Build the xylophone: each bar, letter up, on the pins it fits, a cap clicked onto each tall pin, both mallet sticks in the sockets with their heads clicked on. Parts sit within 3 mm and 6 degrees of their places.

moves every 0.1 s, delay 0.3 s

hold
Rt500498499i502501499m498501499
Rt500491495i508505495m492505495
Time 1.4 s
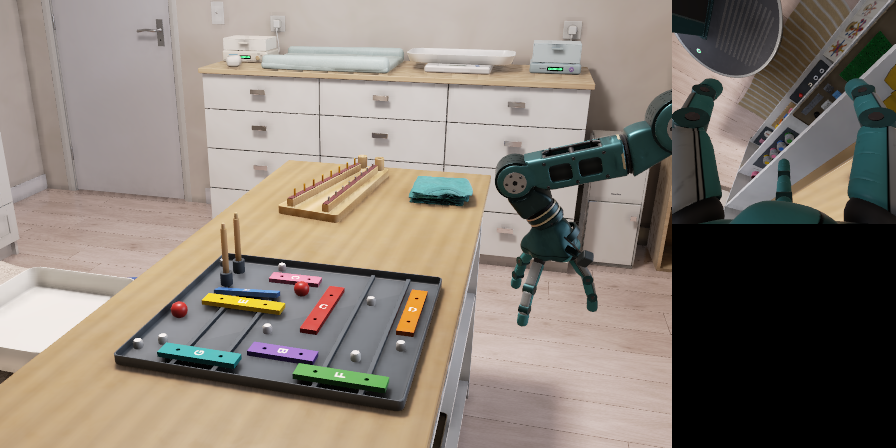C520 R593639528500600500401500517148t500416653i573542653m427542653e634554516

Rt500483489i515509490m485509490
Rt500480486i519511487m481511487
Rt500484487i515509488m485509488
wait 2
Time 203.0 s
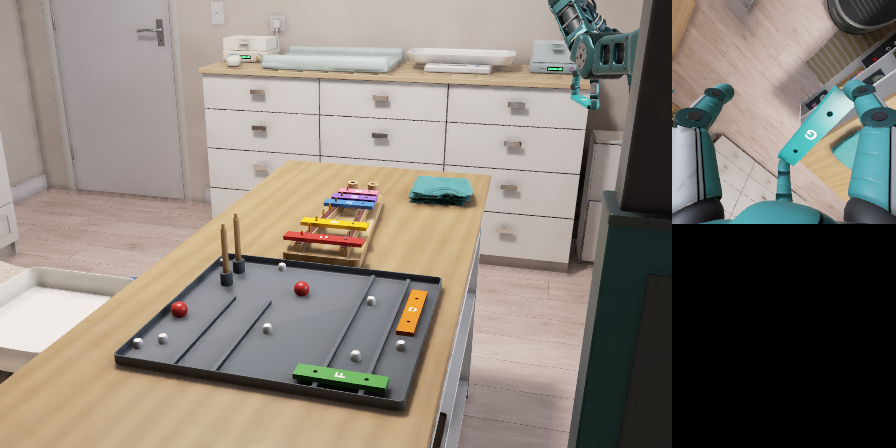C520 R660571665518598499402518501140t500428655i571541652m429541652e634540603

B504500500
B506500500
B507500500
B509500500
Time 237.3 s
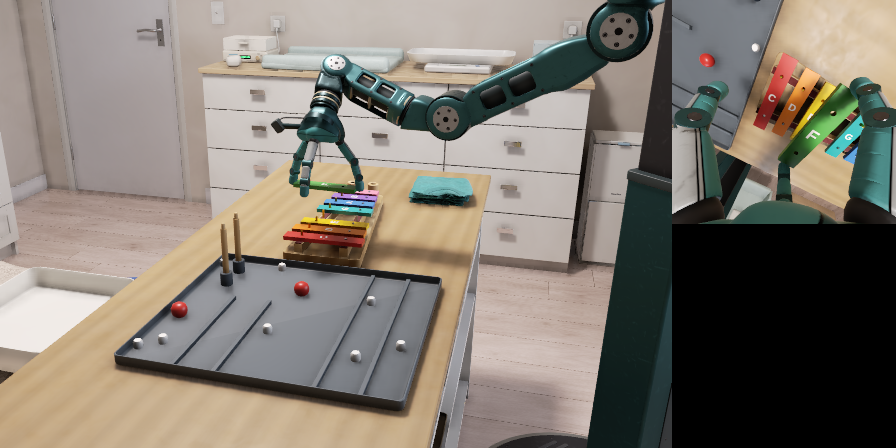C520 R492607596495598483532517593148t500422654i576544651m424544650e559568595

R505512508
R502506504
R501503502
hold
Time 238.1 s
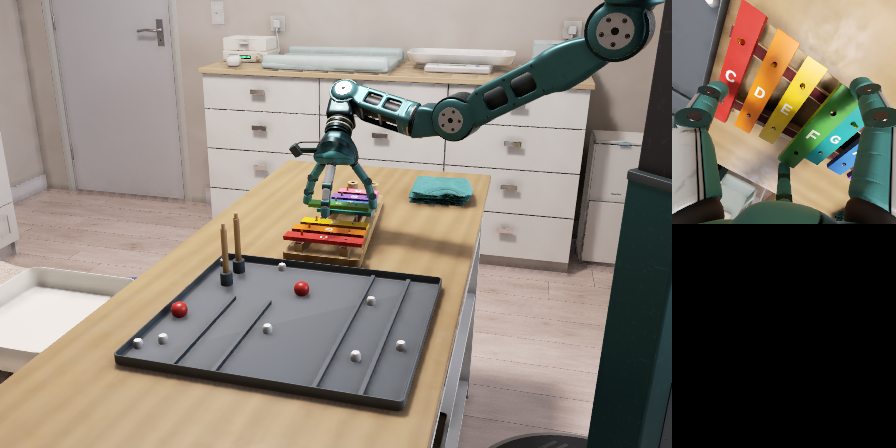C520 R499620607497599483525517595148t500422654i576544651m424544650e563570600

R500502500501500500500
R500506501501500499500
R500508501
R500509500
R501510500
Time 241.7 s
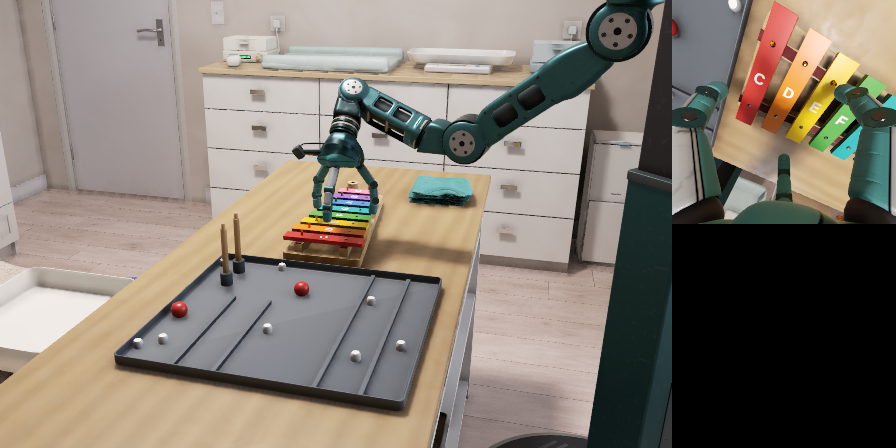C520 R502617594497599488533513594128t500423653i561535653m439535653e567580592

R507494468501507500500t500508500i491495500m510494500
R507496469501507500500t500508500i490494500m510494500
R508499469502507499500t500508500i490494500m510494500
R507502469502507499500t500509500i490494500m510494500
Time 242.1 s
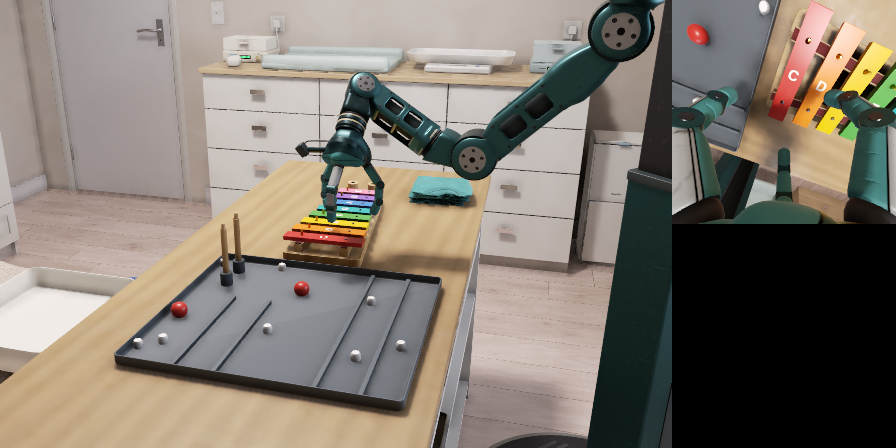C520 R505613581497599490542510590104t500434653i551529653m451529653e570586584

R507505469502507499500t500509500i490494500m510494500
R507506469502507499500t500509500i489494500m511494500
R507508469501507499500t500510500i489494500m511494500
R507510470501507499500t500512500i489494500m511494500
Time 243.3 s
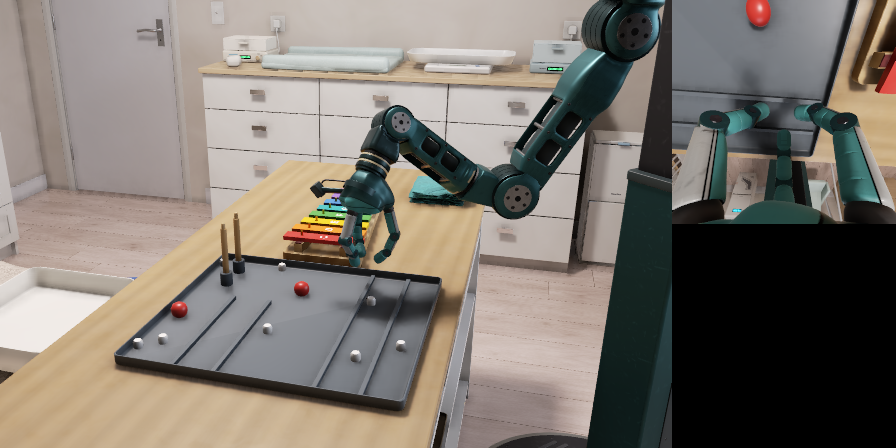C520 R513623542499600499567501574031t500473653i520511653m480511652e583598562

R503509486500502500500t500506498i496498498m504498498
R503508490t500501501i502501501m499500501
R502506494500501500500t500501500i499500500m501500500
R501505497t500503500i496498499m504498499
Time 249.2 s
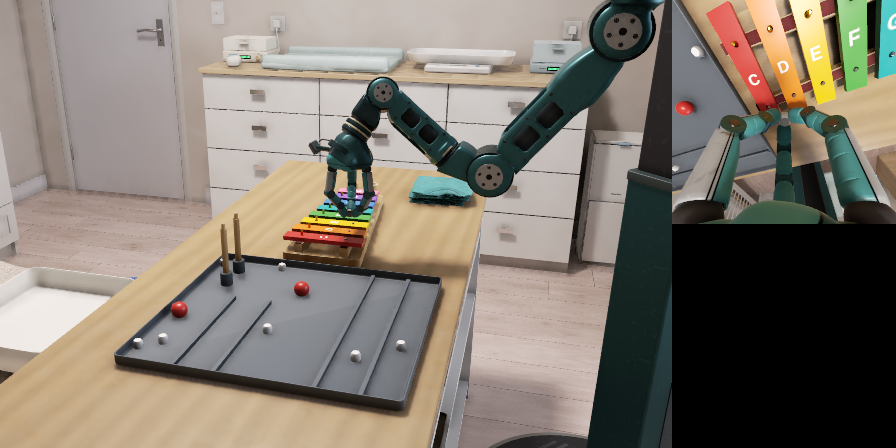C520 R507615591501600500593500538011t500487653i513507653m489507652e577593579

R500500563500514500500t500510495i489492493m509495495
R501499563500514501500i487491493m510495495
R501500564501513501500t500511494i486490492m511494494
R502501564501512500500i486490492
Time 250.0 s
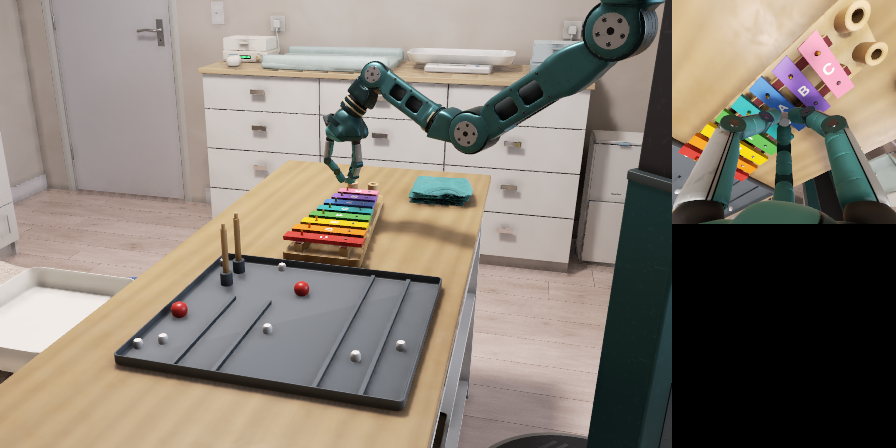C520 R507615646501600499600499499010t500487653i513507653m489507652e573578605

R499511513i487490492
R499508505i487490492
R499504502t501508497i490492495m507496497
Ri490492495
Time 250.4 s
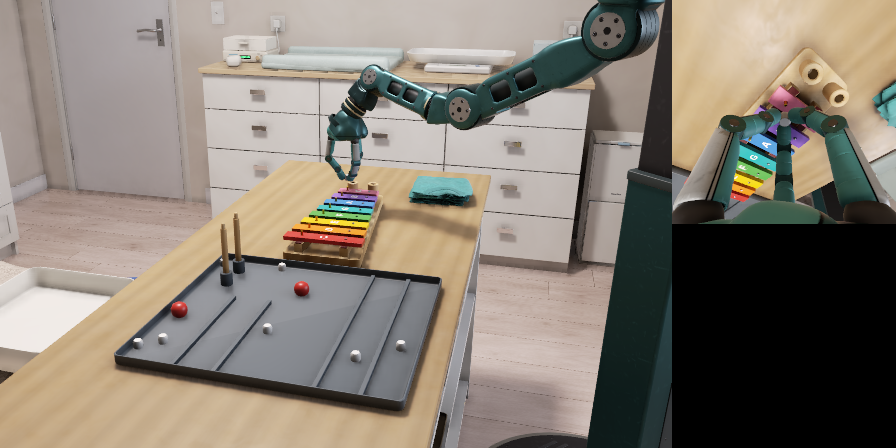C520 R507620662501600499599499489010t500487653i513507653m489507652e572568615

Ri490492494
R500500500t501509496i490492494
R500500500500501500500i490492493
Ri490492494m507496496
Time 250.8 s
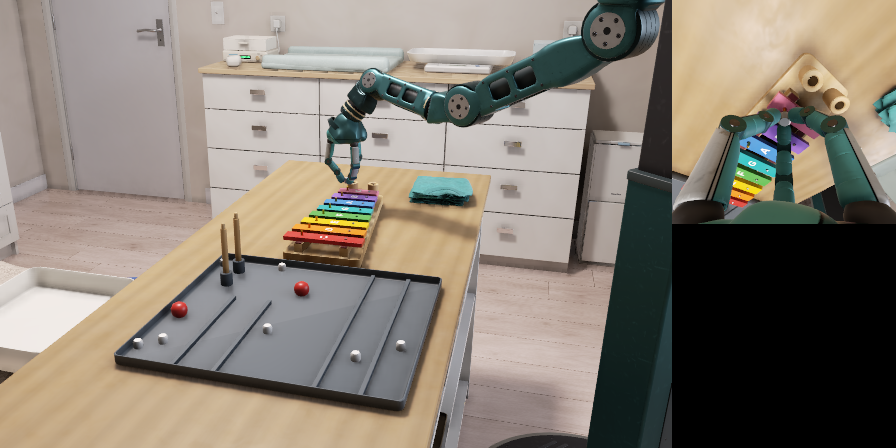C520 R507621663501600500599499490011t500487653i513507653m488507652e571566616

Ri490492494
R500501500i490492494
R500503500i490492494
R500505500i490492494
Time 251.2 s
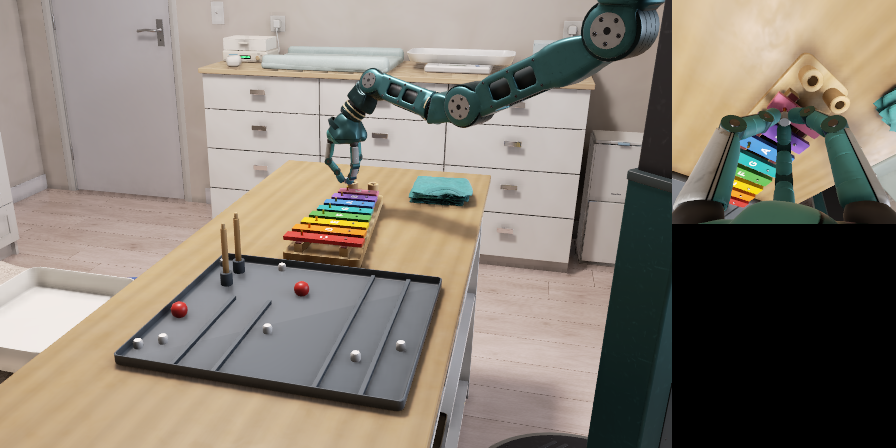C520 R507621663501600500599499489011t500487653i513507653m488507652e572567616

R501507500500501501500i490492494
R501507500i490492494
R500506500500500500500i490492494
R500505500i490491494
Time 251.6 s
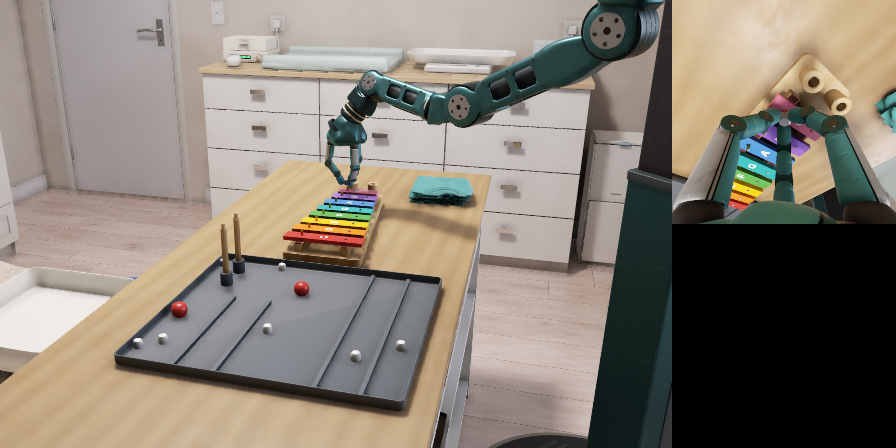C520 R507623663501600500599499489011t500487653i513507653m488507652e572567616

R500503500t501509495i490491494
Rt501509495i490491494
Ri490491494
Rt501509496i490491494
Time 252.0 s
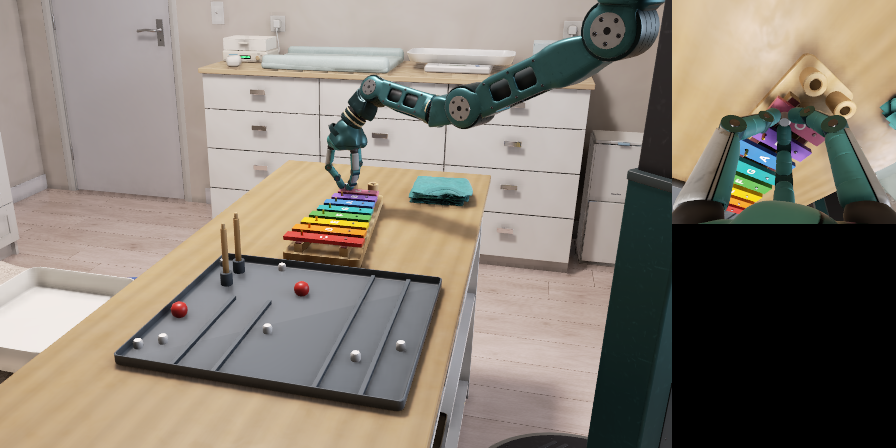C520 R507626663500600500599500488011t500487653i513507653m488507652e572567616

Rt500507497i492493496m505497498
Rt500502499i497498499m502499499
Rt500499500i501500500m499500500
Rt500499500m499501500
Rt500498500i502501500m498501500
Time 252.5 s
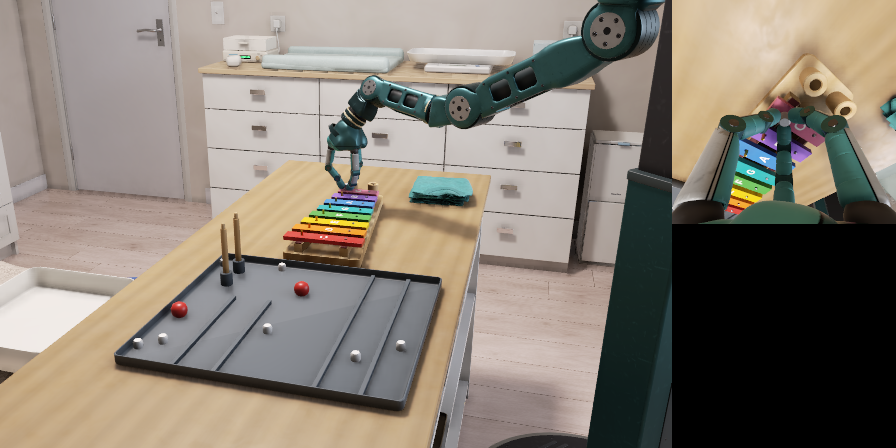C520 R507626663500600500599500488011t500487653i513507653m488507652e572567616

Rt500498500m498501500
Rt500494500i505503500m495503500
Ri504502499
Rm497502500
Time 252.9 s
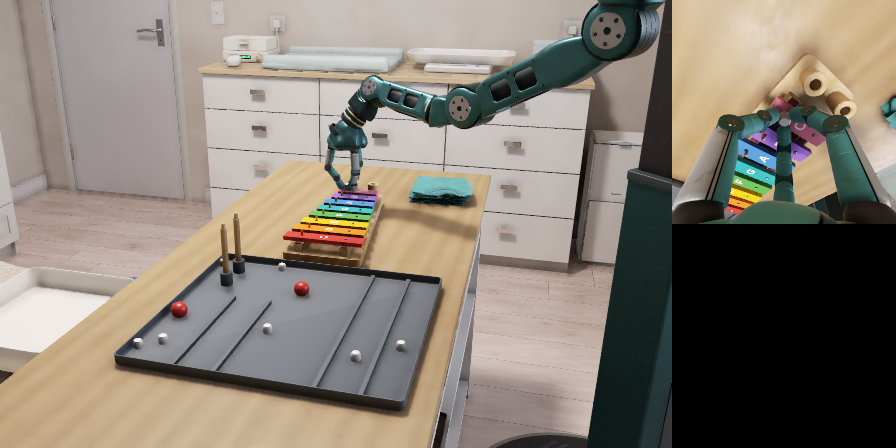C520 R507626663500600500599500488015t500485653i514508653m487508653e572567616

hold
Rt500500499
hold
hold
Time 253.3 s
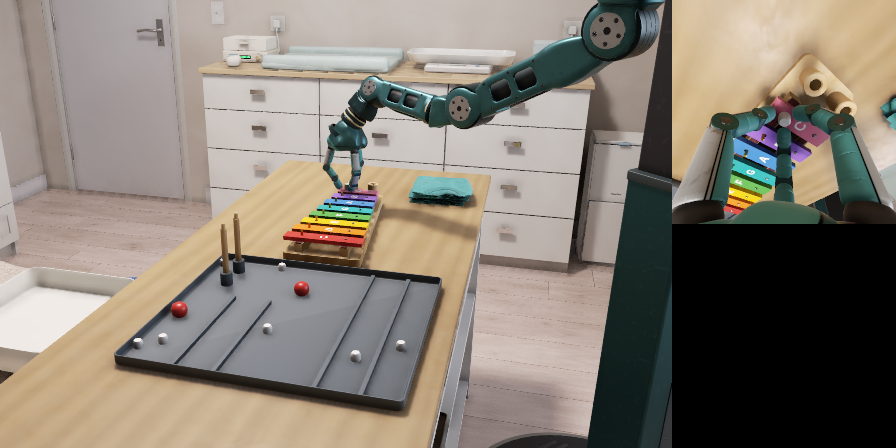C520 R507626663500600500599500488025t500479653i518511652m482510652e572567616

Ri499500500
hold
R500499500t500502500i498499500m502499500
R499492497t500504500i496498500m504497500
R497485492i496498500
R493482480500498500500t500504500i496497500m505497500
R488483467500497500500t500504500i496497500m505497500
R483488453500496500500t500504500i496497500m505497500
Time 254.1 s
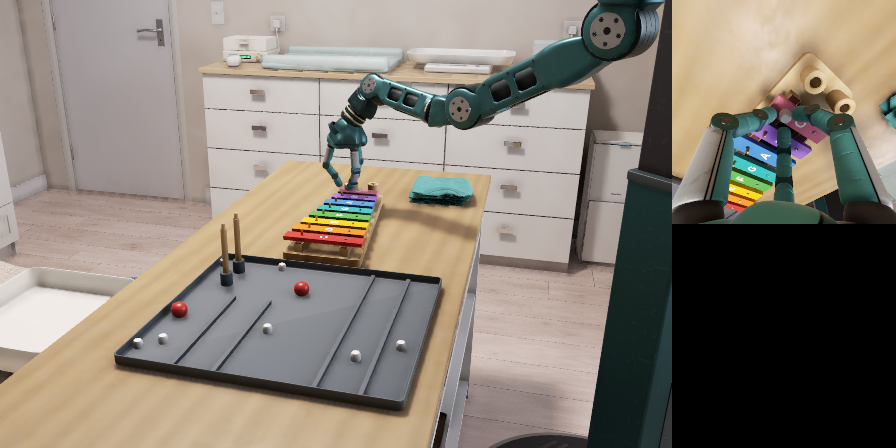C520 R507623663500600500599500488020t500482652i516509653m485509653e572568615

R480493445500494500500t500504501i495497500m505497500
R479497442500493499500t500504501i495497500m505497500
R479499443499493499500t500505500i495497500m505497500
R480500443499493500500t500506500i495497500m504497500
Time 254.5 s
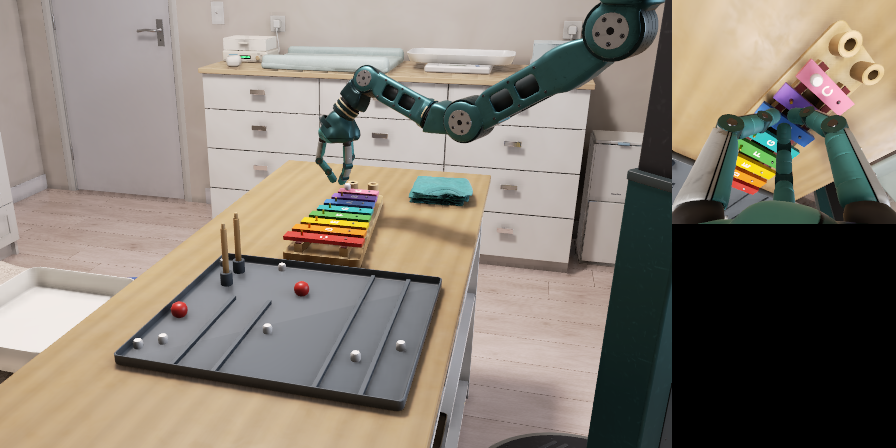C520 R501617647500600500600500493009t500486652i512507653m490506653e570573608

R480500442500493500500t500506499i495497499
R479500442500493500500t500504498i494497497m506496497
R479501442500492500500t500506497i493496496m508496496
R480502443500492500500i493496496
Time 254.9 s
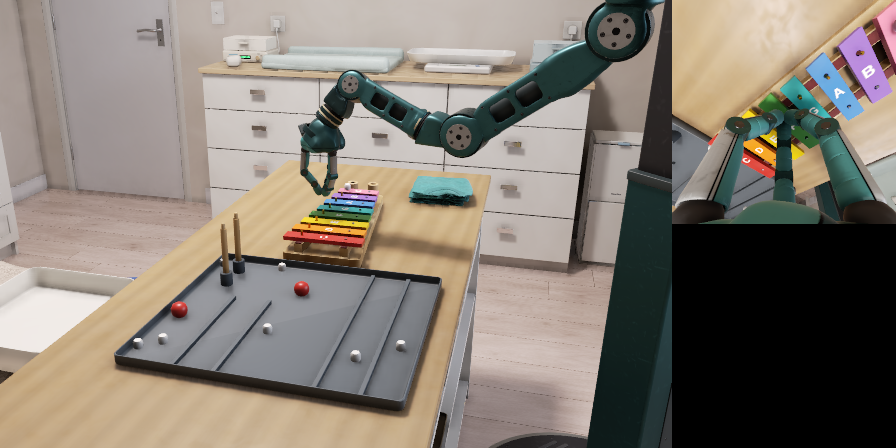C520 R492617622500600500600500504000t500491653i508504654m493504654e566577596

R480503443499493500500m507496496
R479507444499494501500
R480512446500494501500
R484515453500495500500
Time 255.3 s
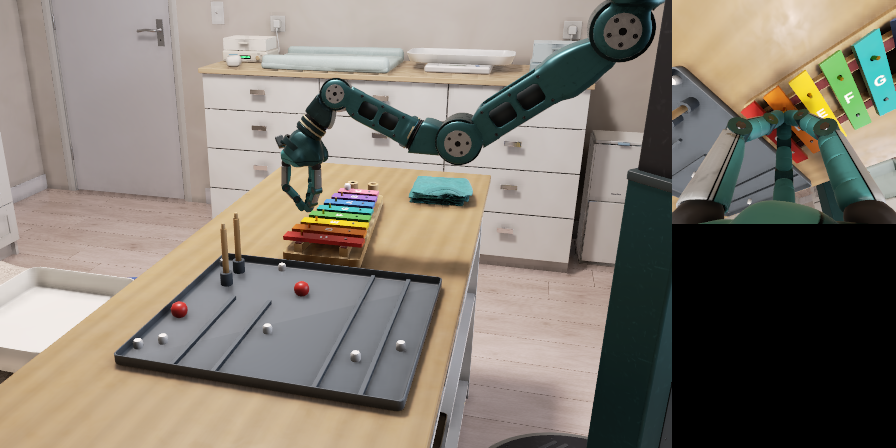C520 R482617596501600500599499515000t500492653i507504653m494504654e561578584

R487516463500497500500t500505498
R491513477500498501500
R496510488
R498505495m506496496
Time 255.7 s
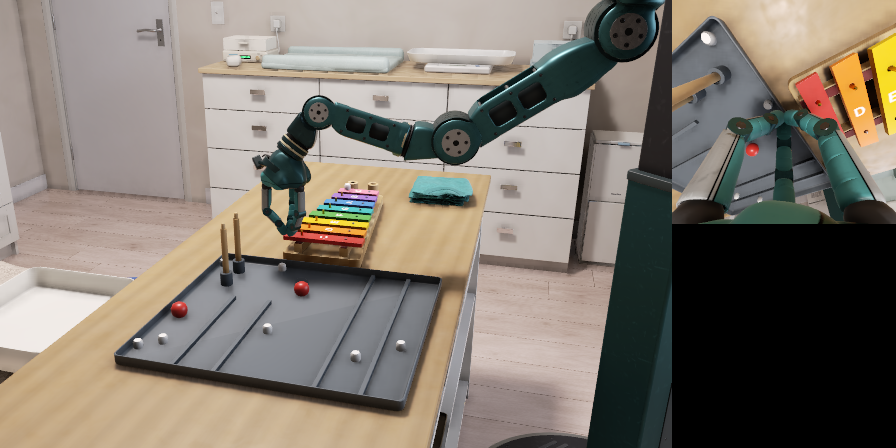C520 R474623575501600501597499523000t500492653i507504653m494504654e557574573

R499503498499500500500t500504497
Ri494497496
R500500500
hold
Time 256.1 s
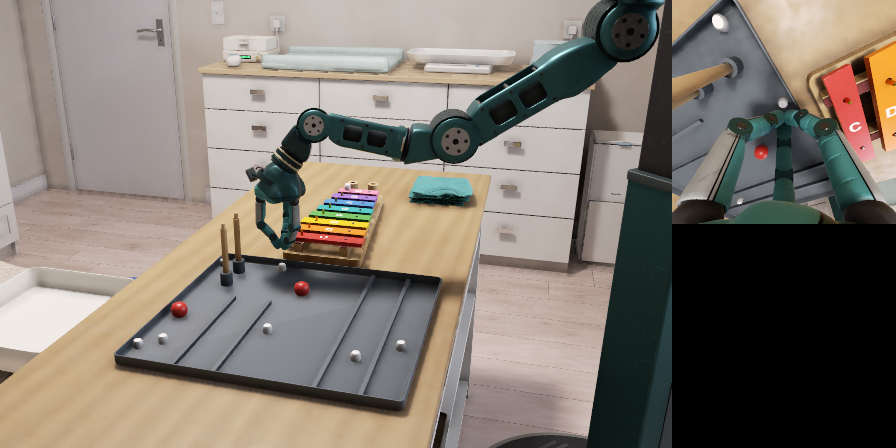C520 R472626569500600501597500524000t500492653i507504653m494504654e555573569

hold
R500502500500498500500
R500505500500496500500
R500506501500494500500m506497496
R500506501500492500500
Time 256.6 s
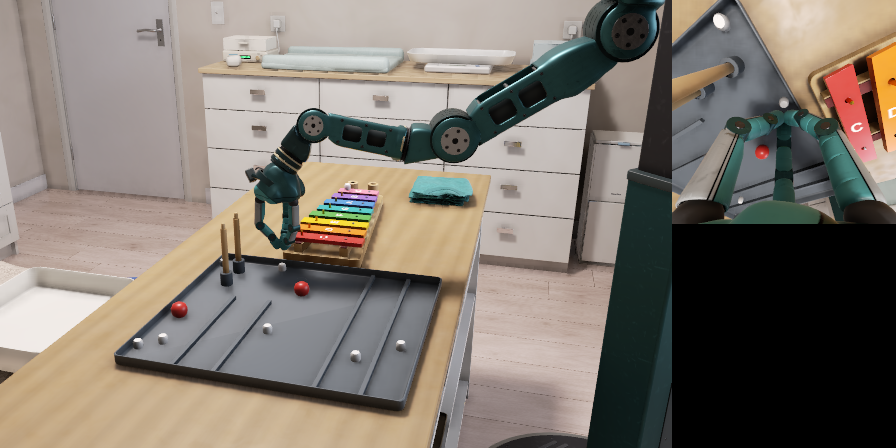C520 R472627569500600500597500525000t500492652i507504653m494504653e555573569

R500507501500491500500i495497497
R500508500500490500500
R500508500500490500500
R500508500500492500500m505497497
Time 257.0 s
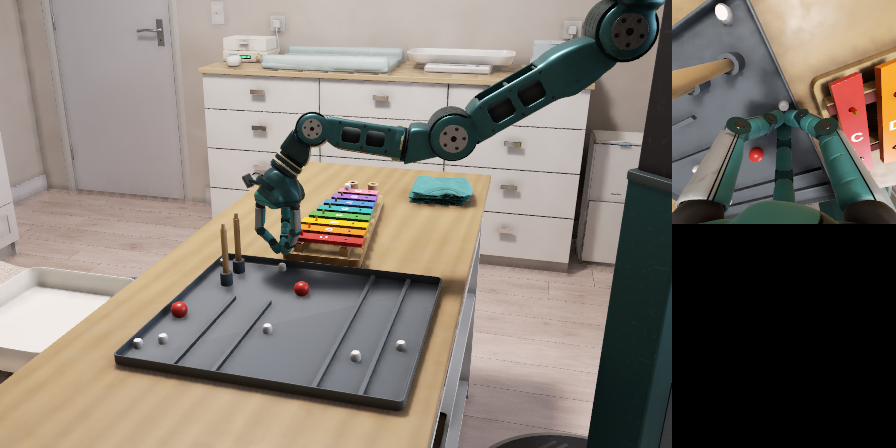C520 R472629569500600500594500535000t500492652i507504653m494504653e555572570

R500508500500494500500
R500508500500496500500
R500507500
R501506500
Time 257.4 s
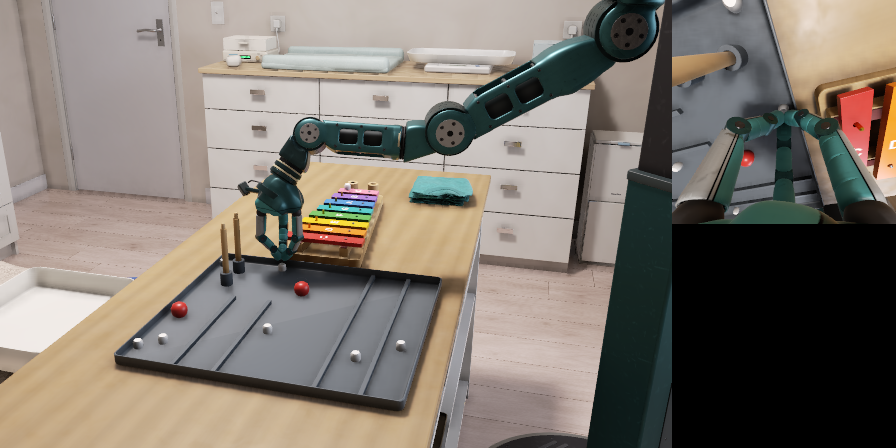C520 R472633570501600500588499547000t500492652i507504653m494504653e553569571

R503504498
R505502496t500503498m506497497
R508502493t500506497i492495495m509495495
R511502492t500507497i491495495m510494495
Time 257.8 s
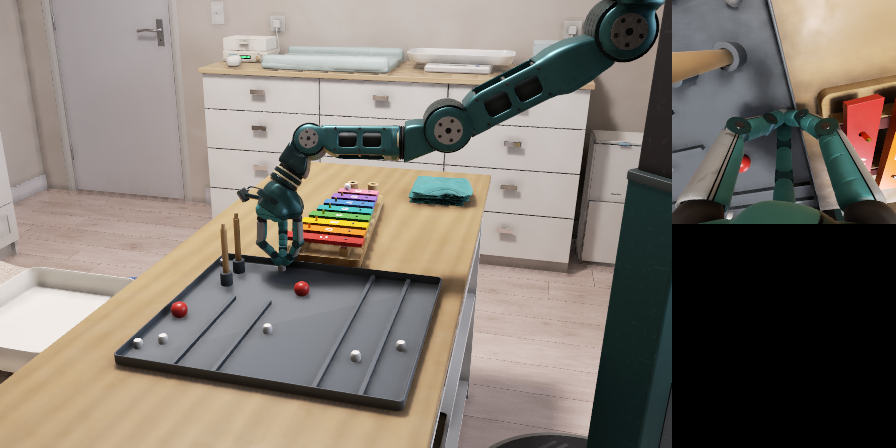C520 R472636569500600500587500549000t500492652i507504653m494504653e552568572

R513501491
R514501490
R514502490
R513502490
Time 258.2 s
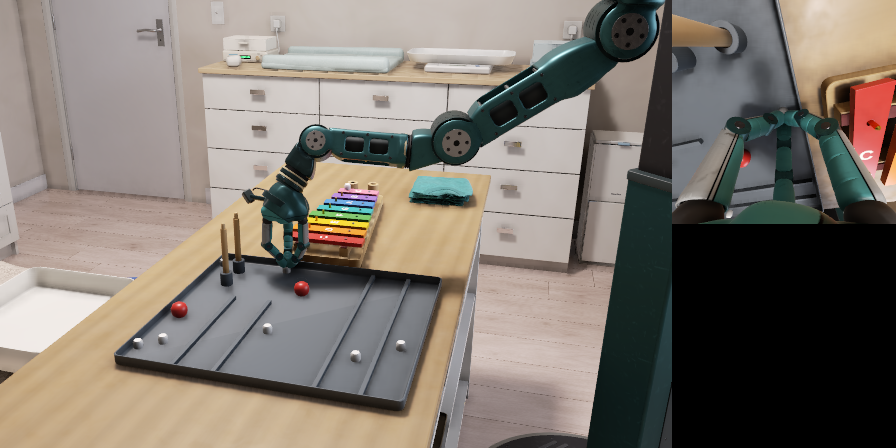C520 R476636567500600500587500549000t500492652i507504653m494503653e556574570

R513502490
R512502491t500507497i490494495m510494495
R510502493
R508502495
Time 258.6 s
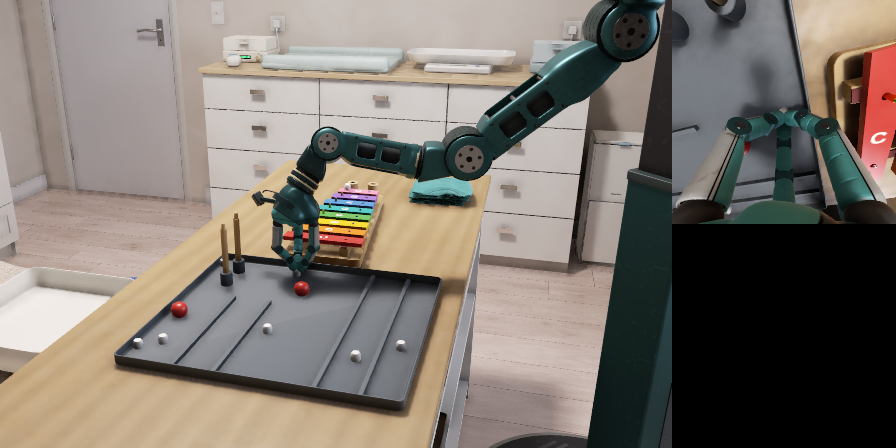C520 R481636563500600500587500549000t500492652i507504653m494503653e562581568

R505502497
R502501499
R501498499
R500496500
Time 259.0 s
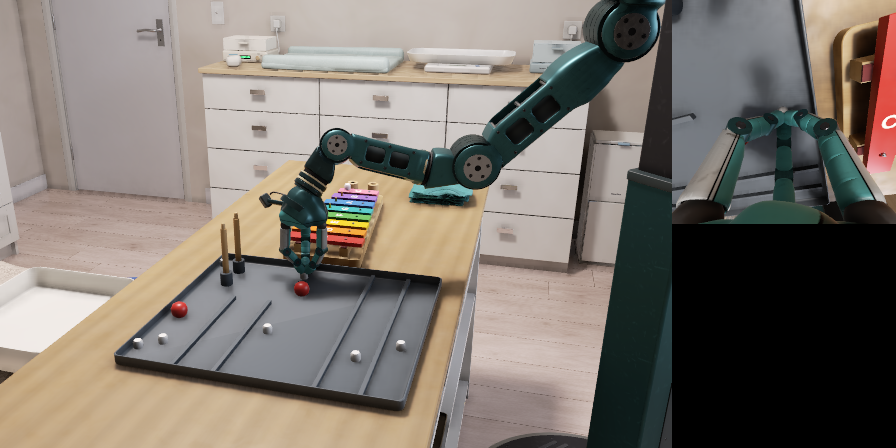C520 R484635560500600500587500549000t500492653i507504653m494503654e565585566

R500495500t500508496i490494494m511494493
R500494500t500509496i489493494m512493493
Ri487493493m513493492
Rt500510495i486492492m514492491
